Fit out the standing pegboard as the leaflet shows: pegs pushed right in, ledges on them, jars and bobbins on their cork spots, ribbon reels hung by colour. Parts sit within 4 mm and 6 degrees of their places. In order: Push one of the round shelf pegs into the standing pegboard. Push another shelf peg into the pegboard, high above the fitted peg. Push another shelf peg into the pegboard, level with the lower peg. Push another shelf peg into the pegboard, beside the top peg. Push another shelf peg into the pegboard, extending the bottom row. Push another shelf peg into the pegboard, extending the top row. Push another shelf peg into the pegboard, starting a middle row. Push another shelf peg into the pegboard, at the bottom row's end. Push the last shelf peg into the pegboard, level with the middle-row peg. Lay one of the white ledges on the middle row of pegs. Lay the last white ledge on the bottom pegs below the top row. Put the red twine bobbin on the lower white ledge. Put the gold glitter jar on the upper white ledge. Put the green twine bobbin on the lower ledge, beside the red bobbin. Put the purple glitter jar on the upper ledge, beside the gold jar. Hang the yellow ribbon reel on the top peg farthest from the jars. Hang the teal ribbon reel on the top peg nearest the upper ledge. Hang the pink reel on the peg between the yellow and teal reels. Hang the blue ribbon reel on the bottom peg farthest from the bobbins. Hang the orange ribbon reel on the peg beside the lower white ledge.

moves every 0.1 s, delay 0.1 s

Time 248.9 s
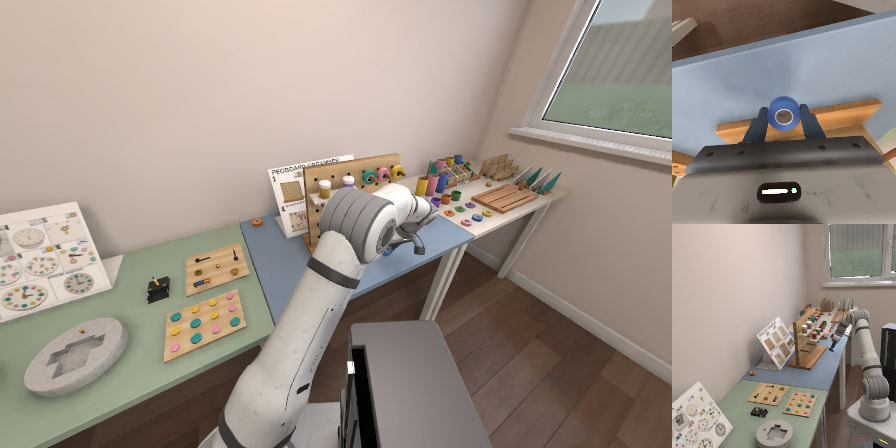C535 R541636405467587537411484458045e505546318 E407535

R463492487517504519500
R461492486517505519500
R461491486517506519500
R461491487516507518500
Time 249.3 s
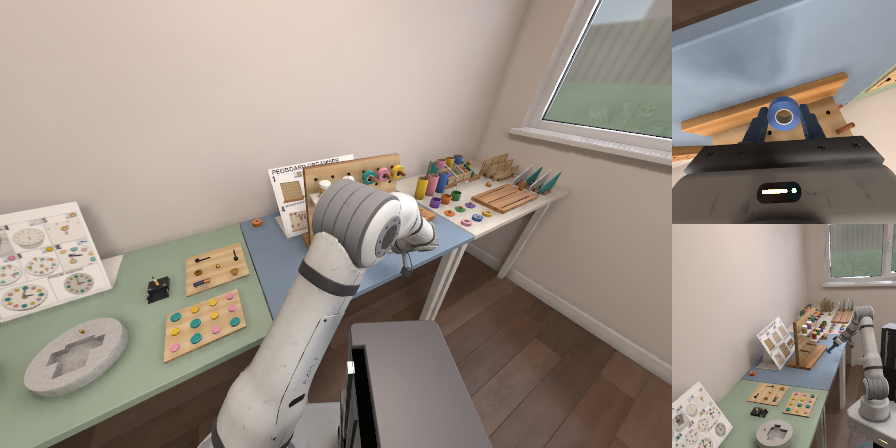C535 R525632400450562560414471458045e503540310 E407535

R461491489516508518500
R461489491516509517500
R464488495516510517500
R465487498516511516500
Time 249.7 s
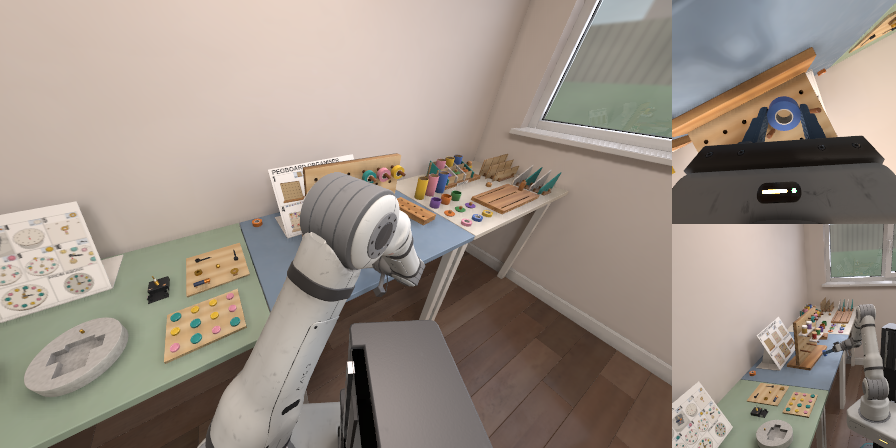C535 R506627396447528580418458460045e500537308 E407535

R467487503516512515500
R470487507515512513500
R476490511511510510500
R481492514508507506500
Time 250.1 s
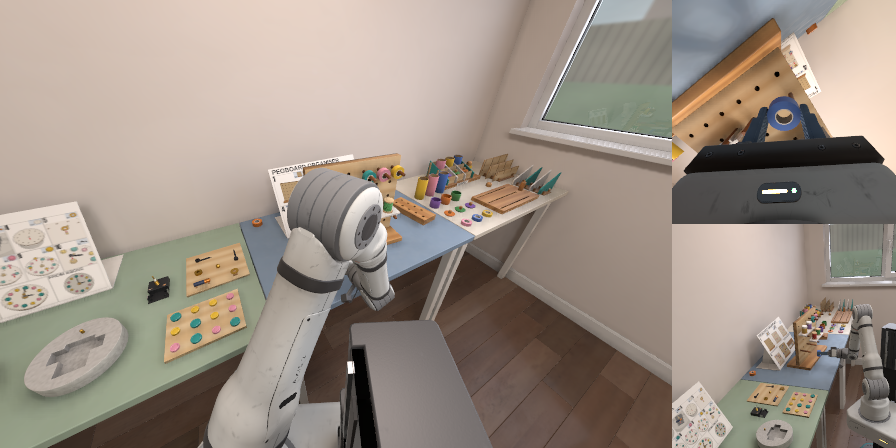C535 R495623398457503590420451464045e495538314 E407535

R488495513504504503500
R493498509
R498500504
R499500502
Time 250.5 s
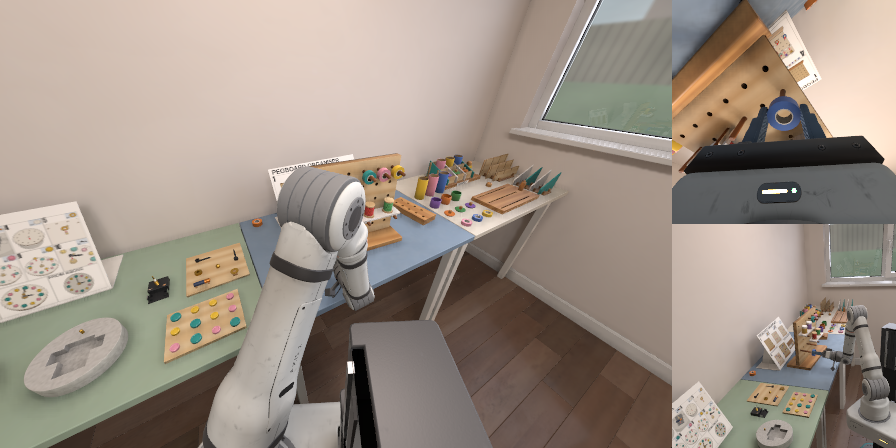C535 R490621403462496592421450465045e492538317 E407535

hold
hold
hold
R500500502501500500500
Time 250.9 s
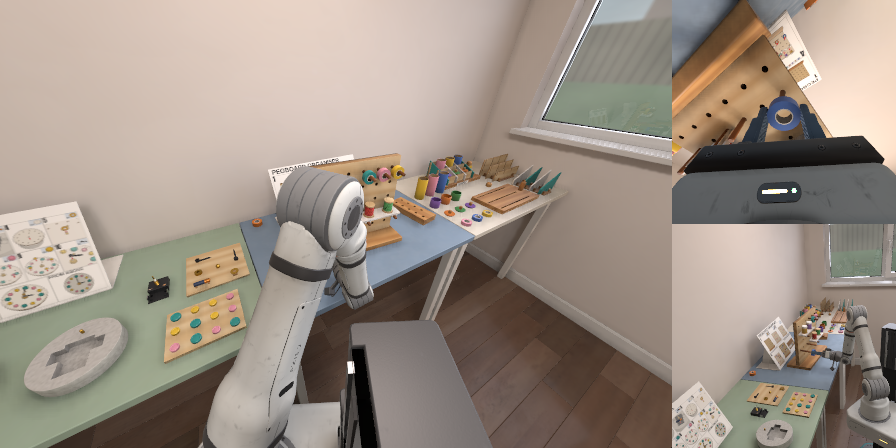C535 R490621403462496592421450465045e492538317 E407535

R500500505
R498501510
R496500514
R494500517
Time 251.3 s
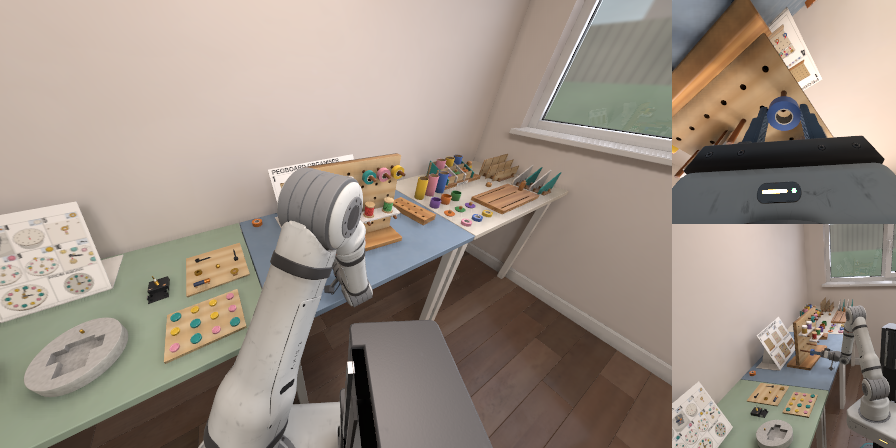C535 R489621408462495592421450465045e491540319 E407535

R493499518
R493500517
R493501516
R494502513
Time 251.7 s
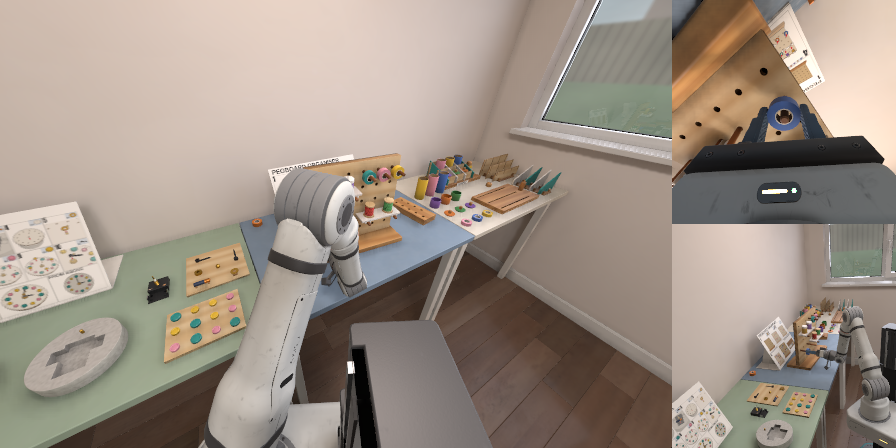C535 R486621415462495592421450465045e489541323 E407535

R496501510
R498502505
R499502502
hold
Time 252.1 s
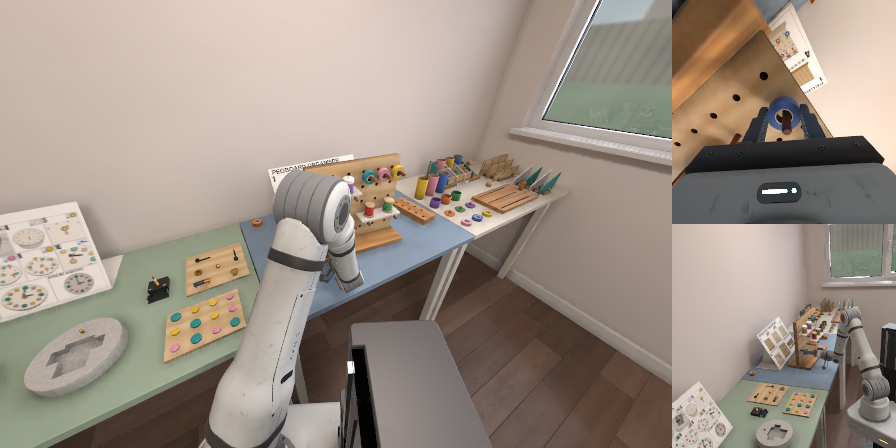C535 R485622418462495592421450465045e488542324 E407535

hold
hold
R500500500500499500516
hold
hold
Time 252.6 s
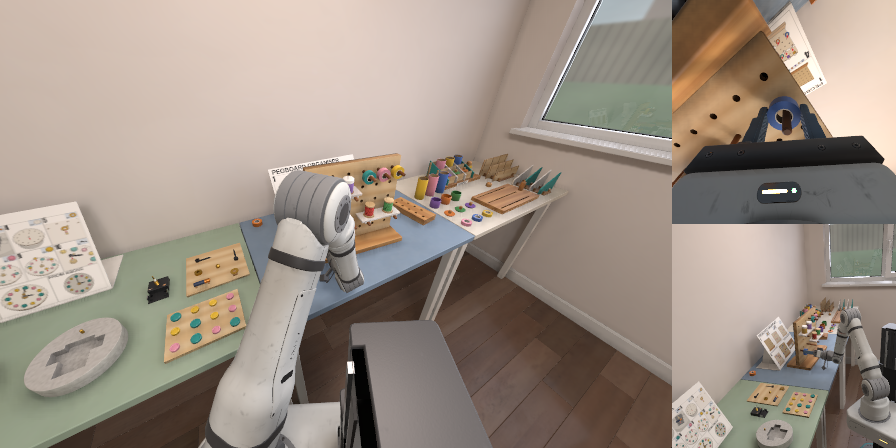C535 R485622418461495592421450464045e489543325 E407535

hold
hold
hold
R501500498
R502500493
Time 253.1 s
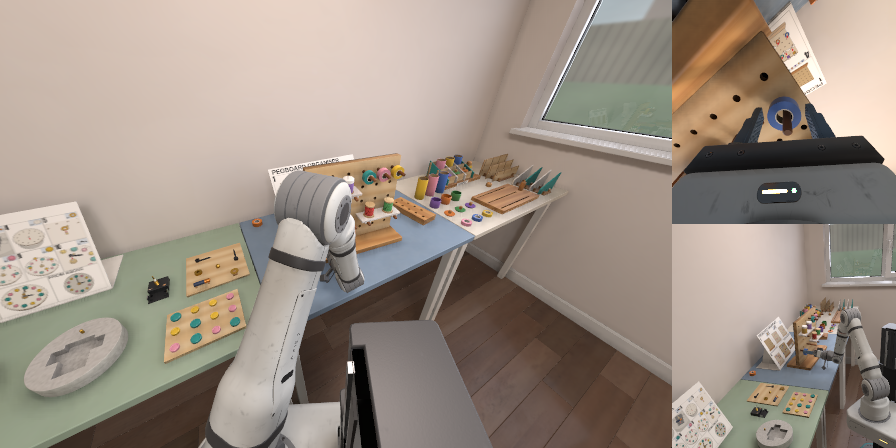C535 R485622418461495592421450464061e489543324 E407535

R506500485
R510500476
R508501471498499500506
R501502470494498500500
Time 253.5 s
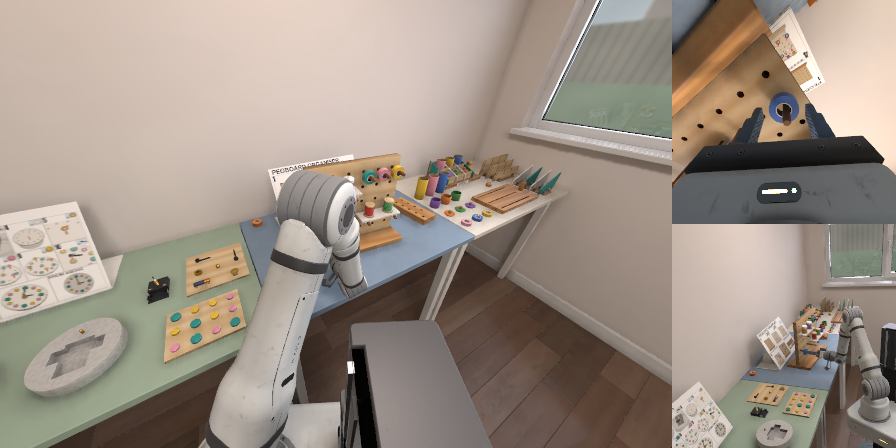C535 R488623410461496592421450465061e491540320 E407535

R486502476489495499500
R469501486483492497500
R455500499479491495500
R447499511478490493500
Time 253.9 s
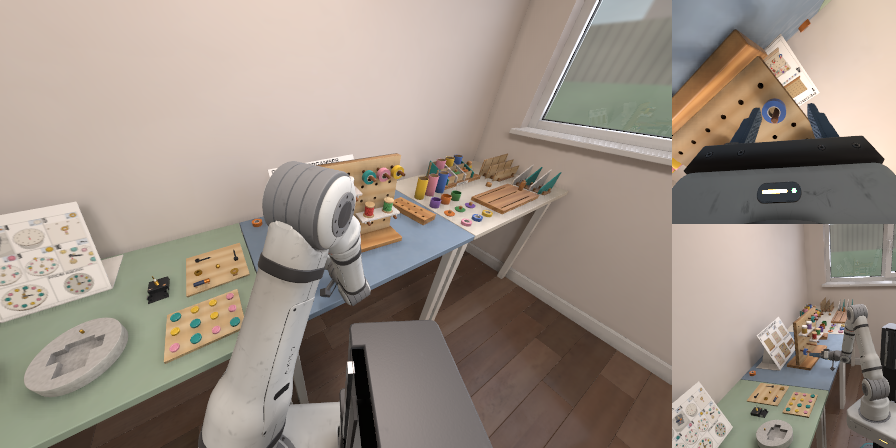C535 R477623402453519586422445469067e483532310 E407535

R444498522479490492500
R445498529481491491500
R446498533484492490500
R449498536486493489500
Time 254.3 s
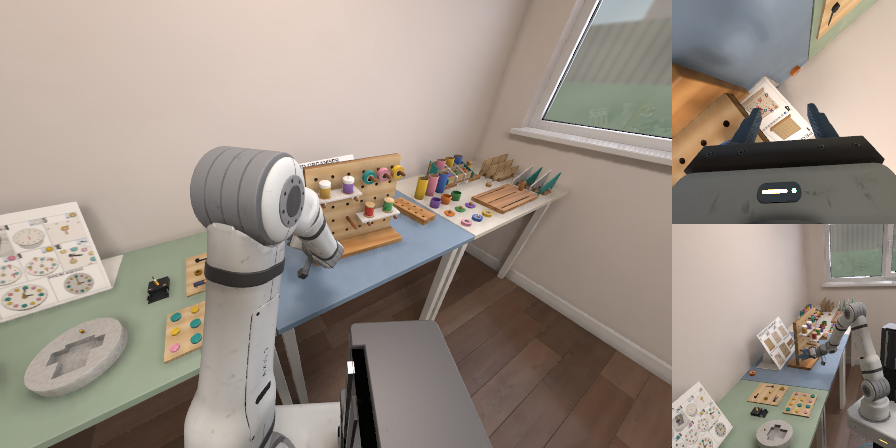C535 R453622414446548570419447474067e470529309 E407535

R451498539488494488500
R453499542489495488500
R455501545491496487500
R458502547492497486500
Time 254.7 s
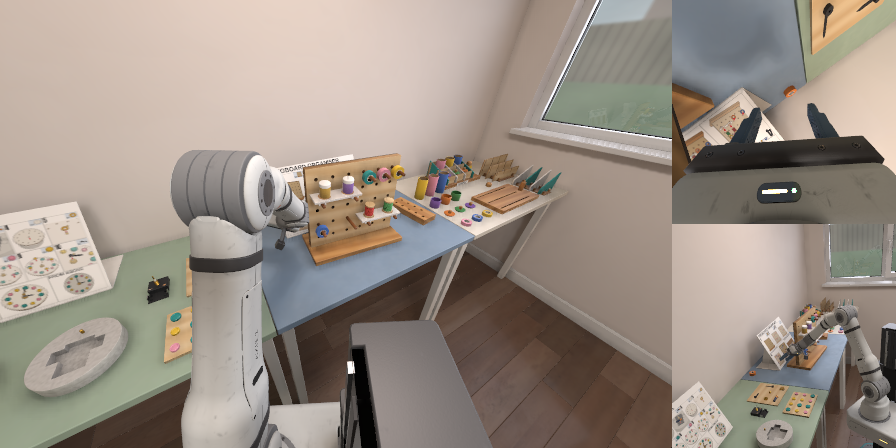C535 R434622430451566557413456476067e460534320 E407535

R460503548494499485500
R461506549495500484500
R464511549496502483500
R468518548497504481500
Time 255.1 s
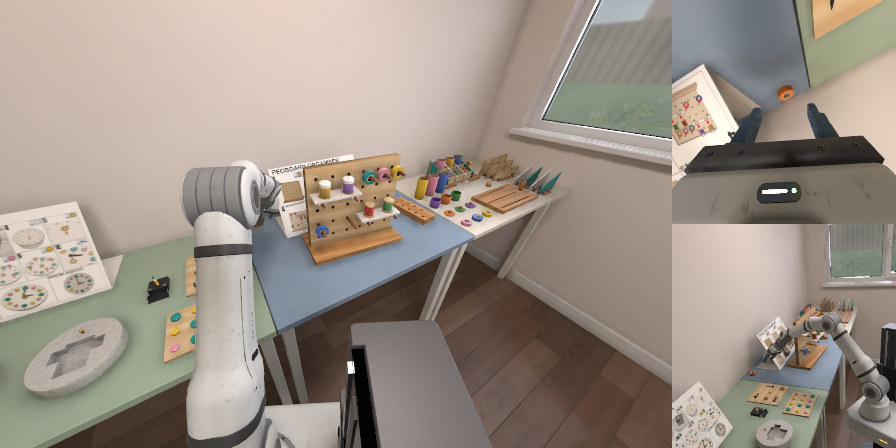C535 R417623451467580550406475477067e448549337 E407535

R475524540499505482500
R484528528500505486500
R493525516500504491500
R498519506
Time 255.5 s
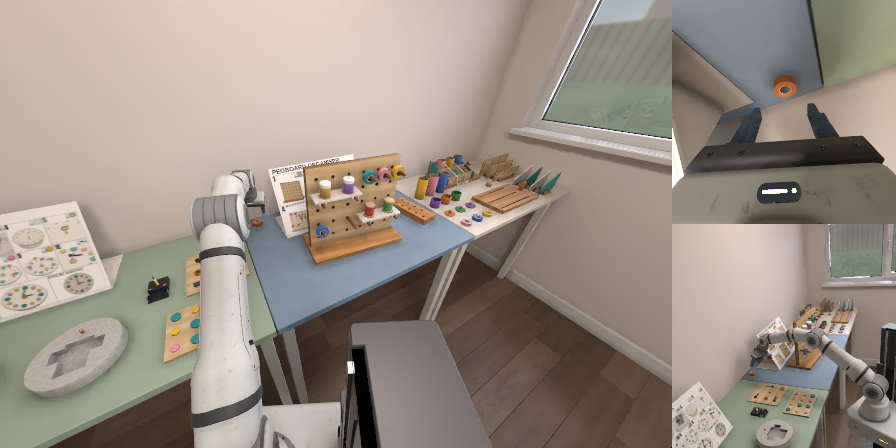C535 R407633466490586550401498484067e437568349 E407535

R500511501
hold
hold
hold
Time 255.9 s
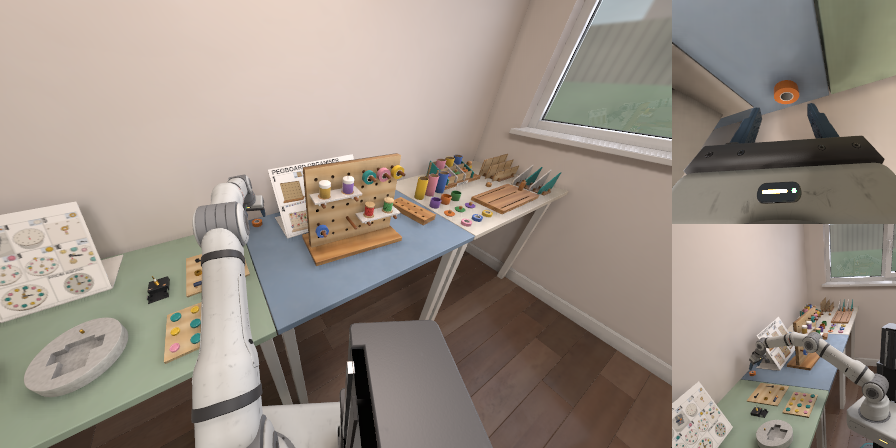C535 R407637467492586550401499485067e436569350 E407535

hold
hold
R499501503
R497502507
R495506510500500499500
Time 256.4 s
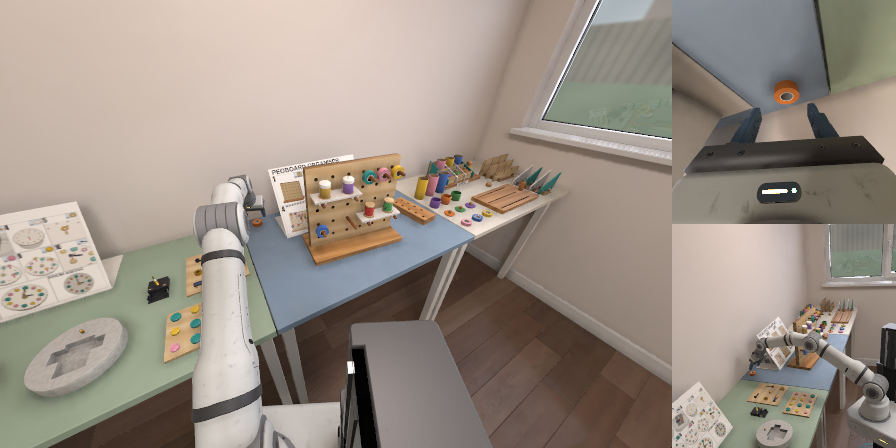C535 R407637468492586550401499485067e436572351 E407535

R495510511
R496517508
R498522504
R499522501
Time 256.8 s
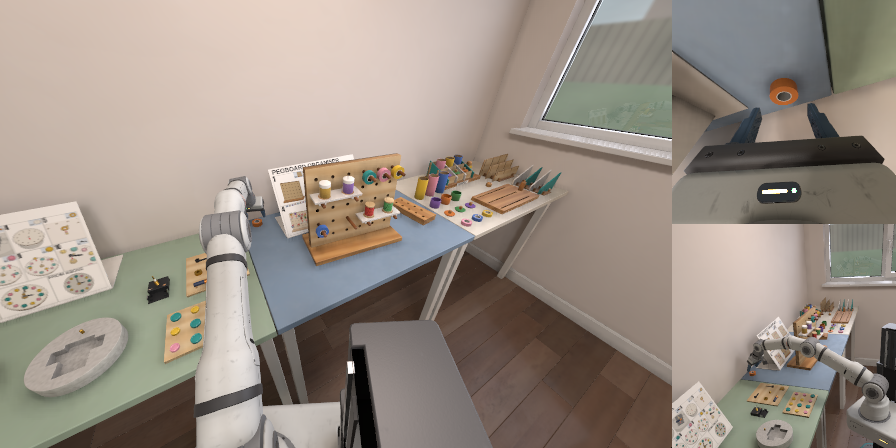C535 R405643471493587550401500485067e435579354 E407535

R500519500
R501512500
R500506500
R500503500
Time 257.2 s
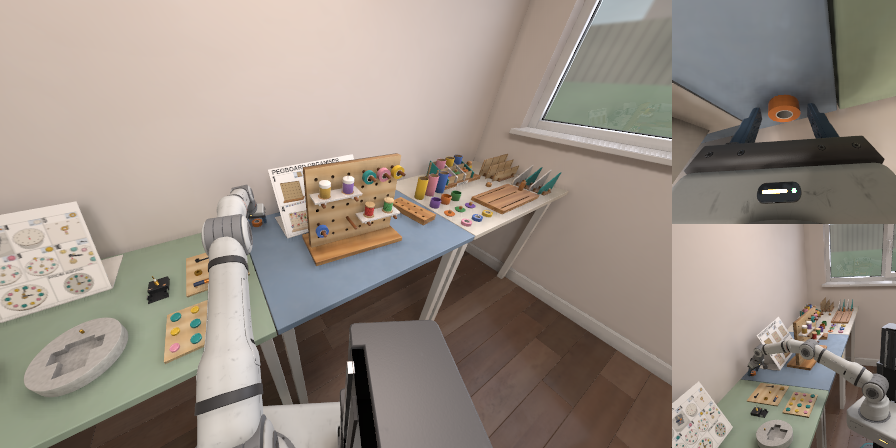C535 R405650472493586550401500485067e434581355 E407535

hold
R500500500500500500460
R500499500500500500460
R500499500500500500460
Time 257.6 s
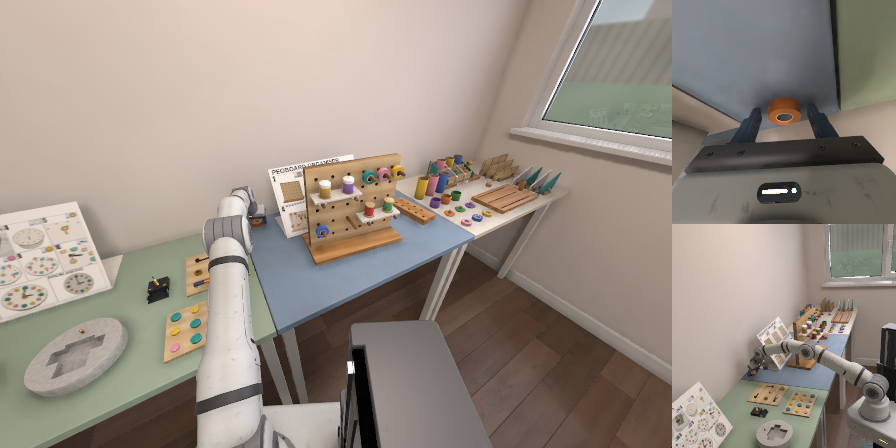C535 R405650472493586550401500485066e434581355 E407535

R500500500500500500460
R500500500500500500460
R500500499500500500460
R500500499500500500490
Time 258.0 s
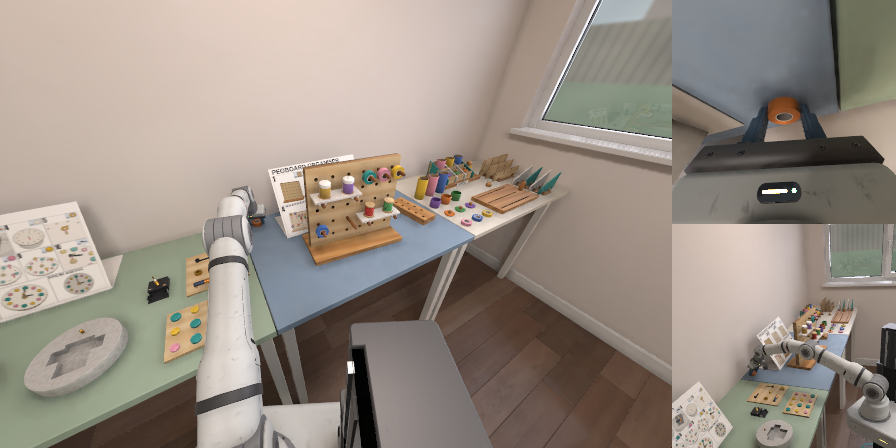C535 R405650472493586550401500485045e434581355 E407535

R500500500500500500490
R500500500500500500490
hold
R500500500
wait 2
R500496500
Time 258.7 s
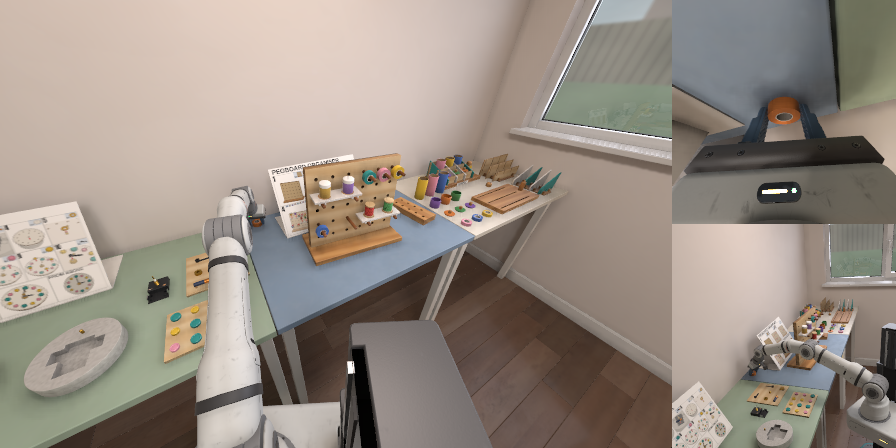C535 R405650472493586550401500485045e434581355 E407535

R500491500
R501483499500500501500
R503476497500501503500
R508467491499504507500
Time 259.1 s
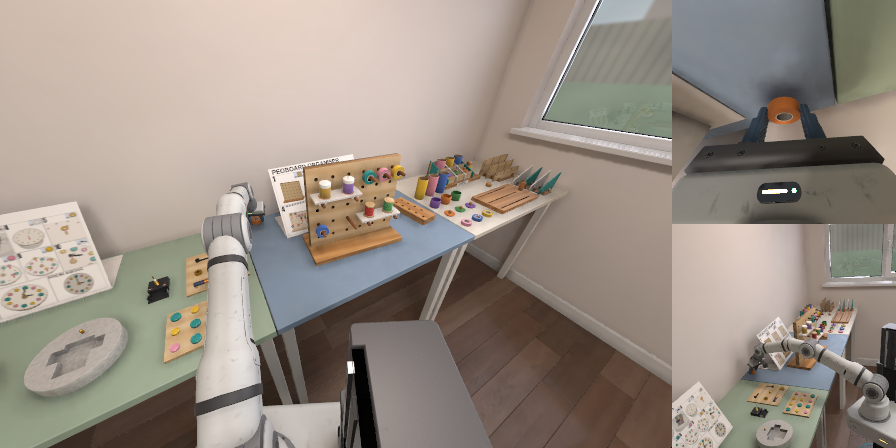C535 R406644471491586550401498486045e435577353 E407535

R513461483498506512500
R519459474498509518500
R524460466498511521500
R529464460498513522500
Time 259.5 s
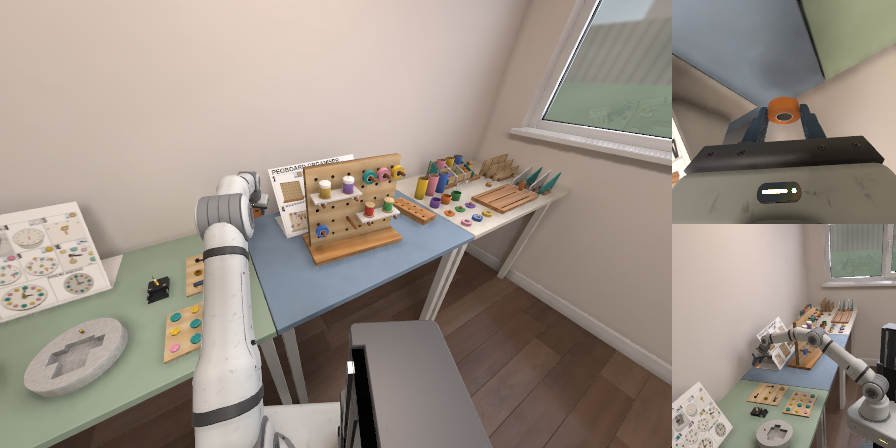C535 R413627461477583550403474499045e445556342 E407535

R531470458498514522500
R534476456498514521500
R536479455497515520500
R539483455498516520500
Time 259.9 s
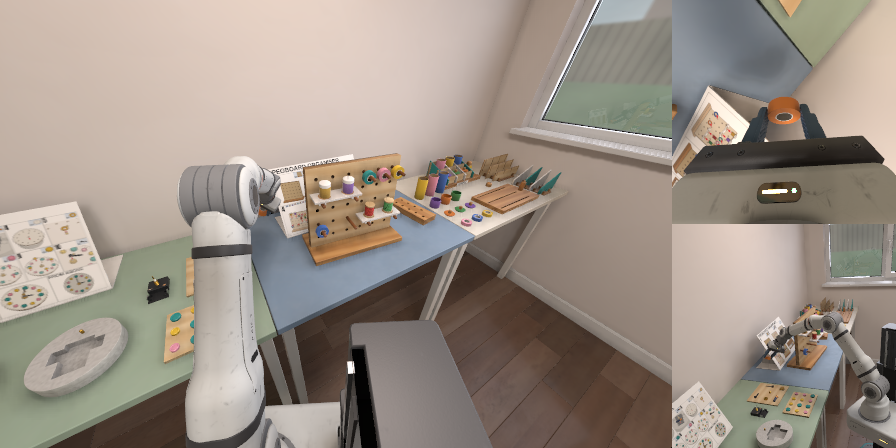C535 R428615442463575555419445519045e456537323 E407535

R541487456498516519500
R544490458499517518500
R546492459499518518500
R548496461500518518500
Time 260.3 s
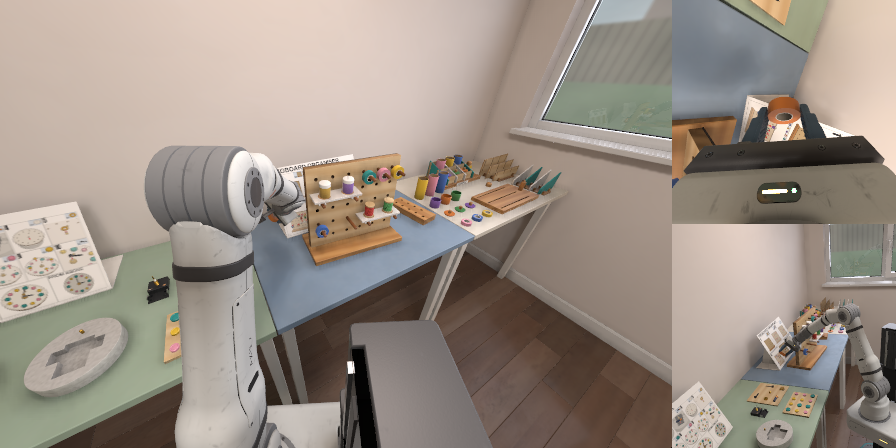C535 R446610423459564565445426538045e464526304 E407535

R550498464501518517500
R552500468501519517500
R554502471501519516500
R556505475503520516500
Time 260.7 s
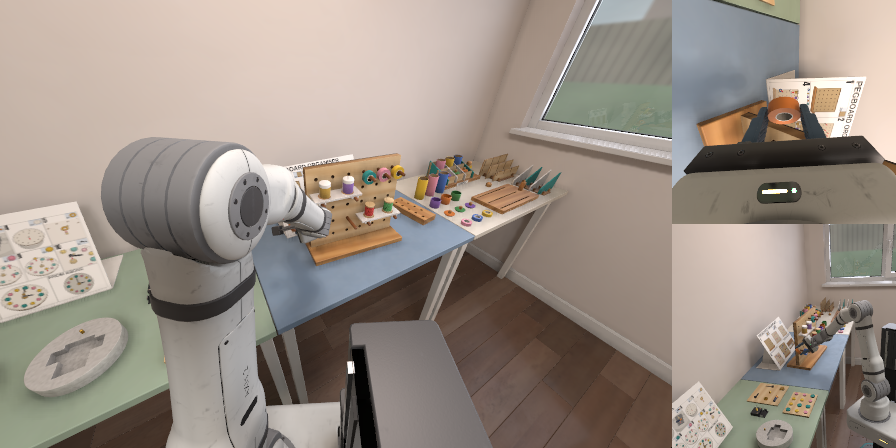C535 R469610408464552577478415547045e469522292 E407535

R558507478504520515500
R559508484504520515500
R559510489505520515500
R559512496506521514500
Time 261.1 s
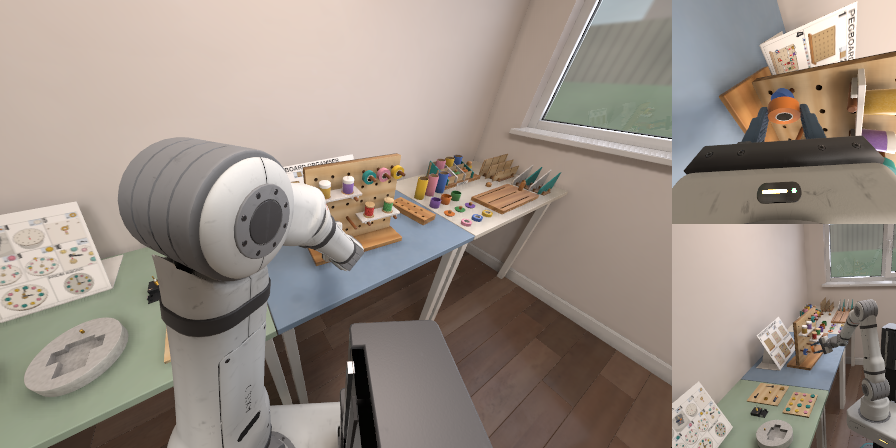C535 R497614399481538591516410541045e475523292 E407535

R557513504507521514500
R551514514508520514500
R543514523508518512500
R528510529507515509500
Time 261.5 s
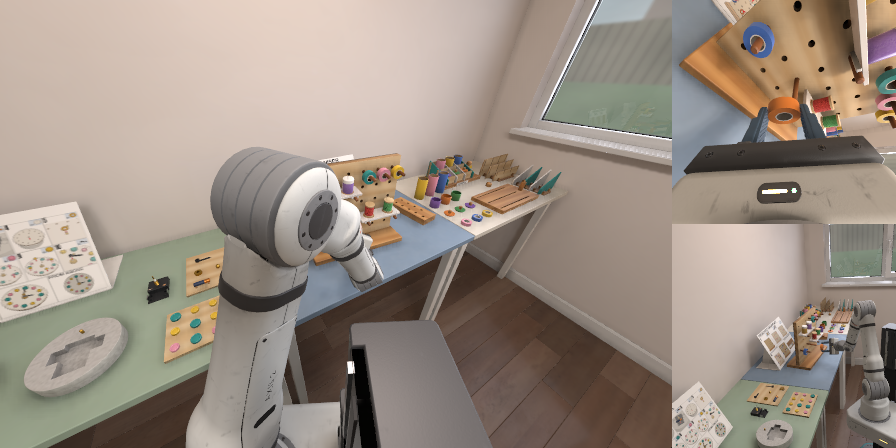C535 R516619404499526596540412525045e486529302 E407535

R514507530505510506500
R503503523503505503500
R498501514
R497499506
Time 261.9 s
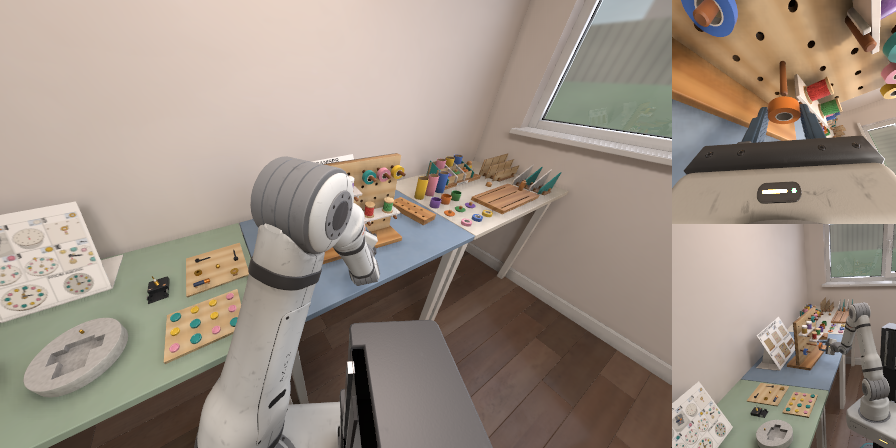C535 R520621413507522597547413516045e487533310 E407535

hold
hold
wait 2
R499500503501500500500
R498500505
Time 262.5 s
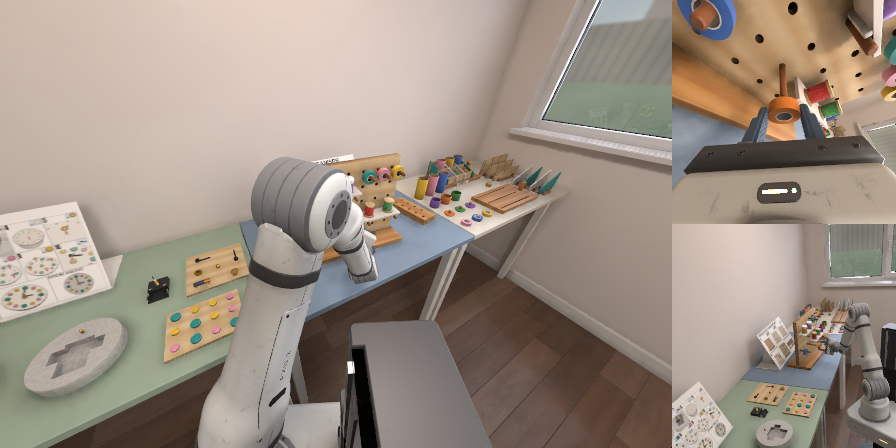C535 R519621414507522597547413516045e487533310 E407535

R496500510501500501500
R494499513
R492500517
R492499518
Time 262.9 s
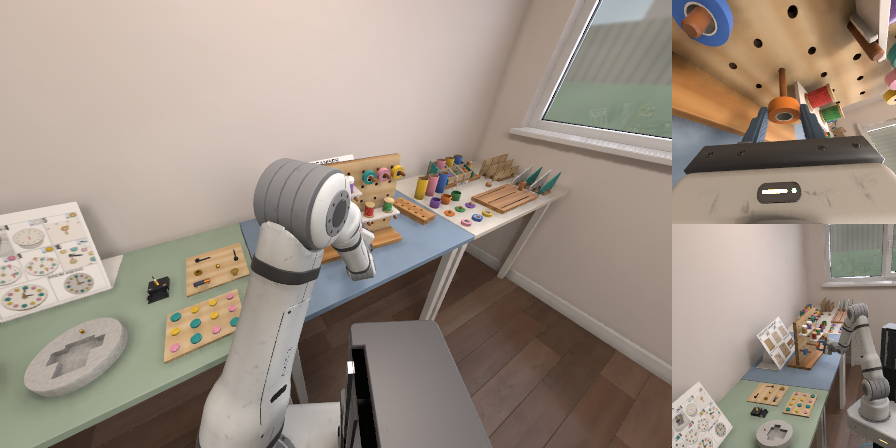C535 R518621418506520598548414515045e487534313 E407535

R492500518
R493500517
R494501513
R496502509
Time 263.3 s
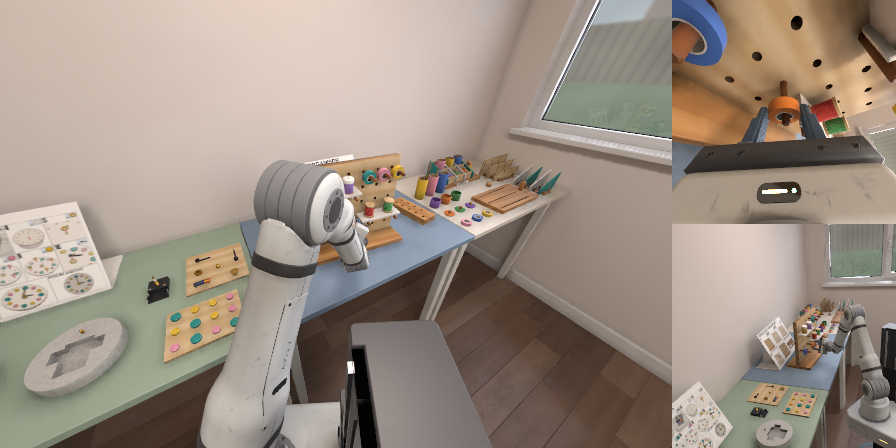C535 R514621426506520598548414515045e485536317 E407535

R497502505
R498501503
R499501501
hold
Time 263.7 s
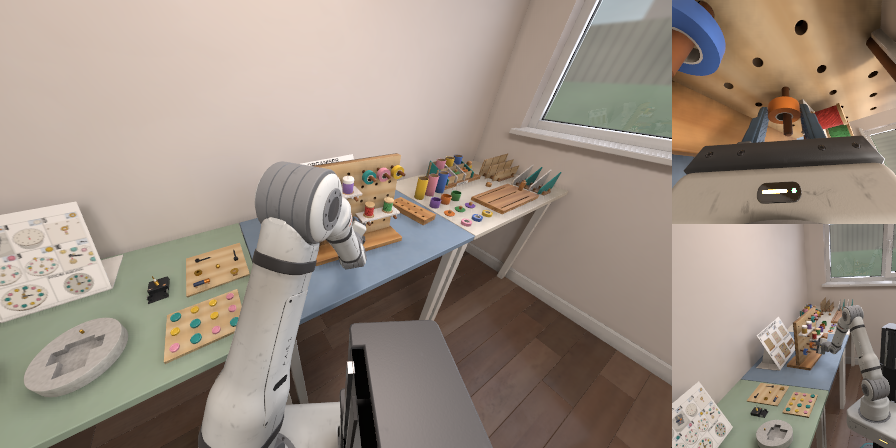C535 R513622428506520598548414515045e485537319 E407535

hold
R500501500500500500515
hold
hold
hold
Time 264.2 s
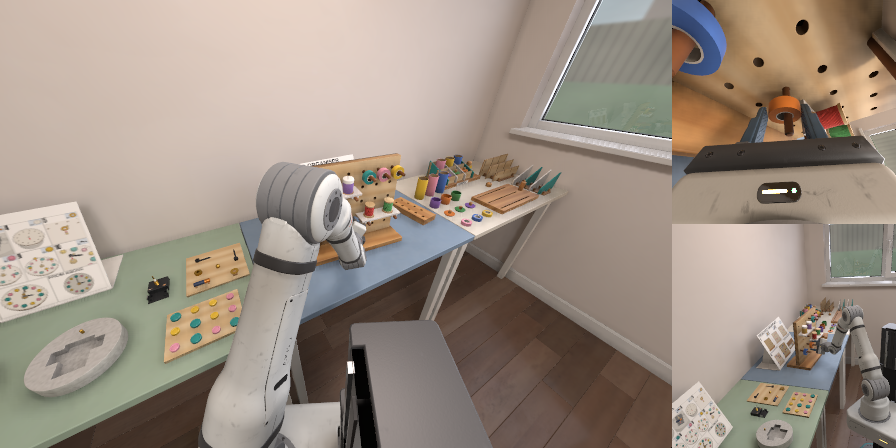C535 R513622428506520598548414514060e485537319 E407535

hold
hold
R501499498
R502499494
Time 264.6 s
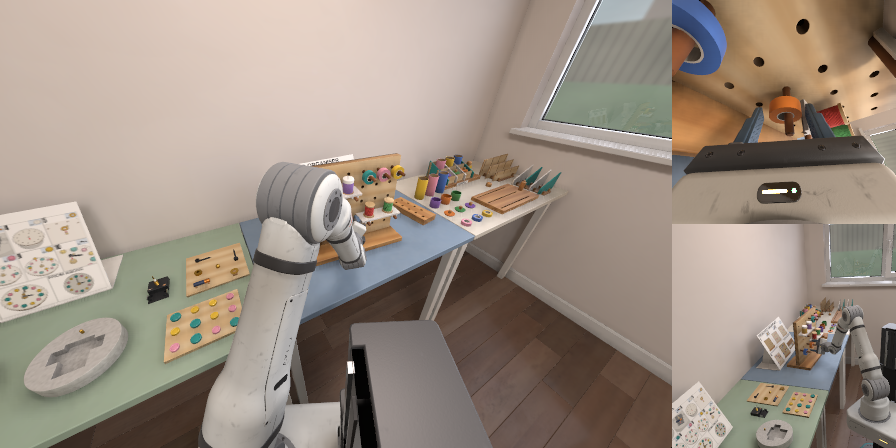C535 R513622428506520598548414515060e485537319 E407535

R505500487
R508501480
R510501475
R510500472
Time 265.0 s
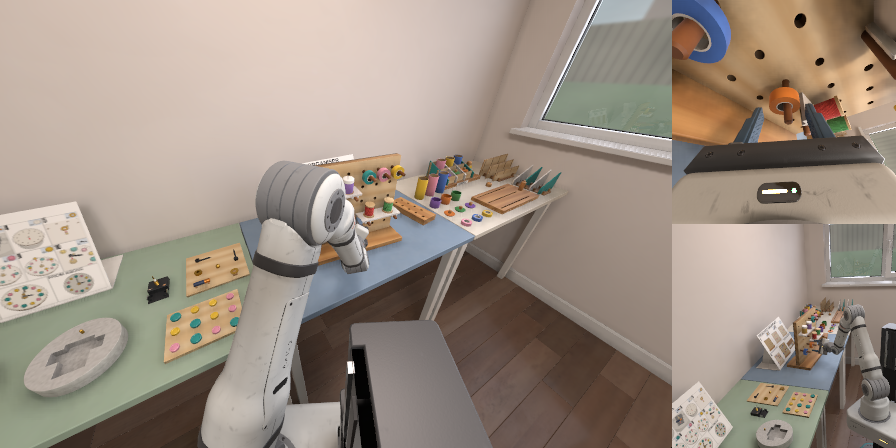C535 R516622421506520598548414515060e487535315 E407535

R508499471
R505497471
R501495471
R499494472
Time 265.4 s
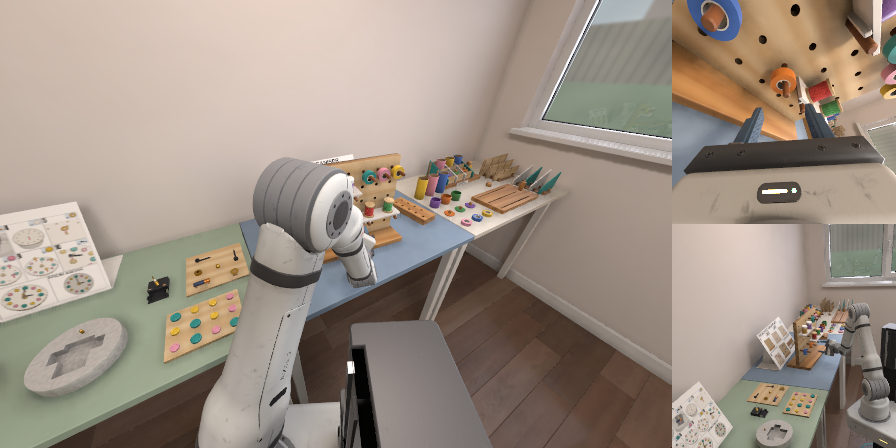C535 R519622409506520598548413514060e487531307 E407535

R498495477
R499496484
R500498491
R500499496
